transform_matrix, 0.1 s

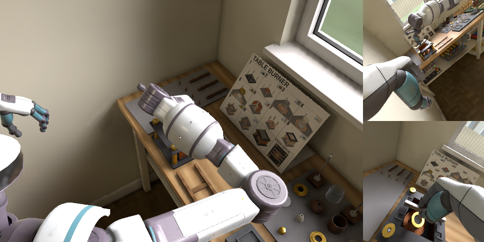R 717 -308 153, 12 3 -99, 64 -77 5, 4, tips 21 45 153, 33 68 155, 8 69 154. L 501 179 254, 1 0 -100, -50 86 -1, 58, tips 21 -19 153, 30 -97 154, 6 -97 155. Base. Camera -123 -447 1100, 66 10 -75, 15 -99 0
right matrix: 0.758 0.640 0.124 0.717 0.642 -0.766 0.033 -0.308 0.116 0.055 -0.992 0.153; gripper: 0.004; thumb: 0.021 0.045 0.153; index: 0.033 0.068 0.155; middle: 0.008 0.069 0.154
left matrix: -0.864 -0.503 0.008 0.501 -0.503 0.864 -0.004 0.179 -0.005 -0.008 -1.000 0.254; gripper: 0.058; thumb: 0.021 -0.019 0.153; index: 0.030 -0.097 0.154; middle: 0.006 -0.097 0.155
base: 0.000 0.000 0.000

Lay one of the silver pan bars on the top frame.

right matrix: 0.757 0.641 0.126 0.716 0.643 -0.765 0.036 -0.310 0.119 0.054 -0.991 0.151; gripper: 0.000; thumb: 0.025 0.076 0.140; index: 0.030 0.052 0.148; middle: 0.007 0.054 0.146
left matrix: -0.864 -0.504 0.009 0.500 -0.504 0.864 -0.004 0.178 -0.006 -0.008 -1.000 0.255; thumb: 0.022 -0.019 0.153; index: 0.030 -0.098 0.155; middle: 0.006 -0.097 0.154
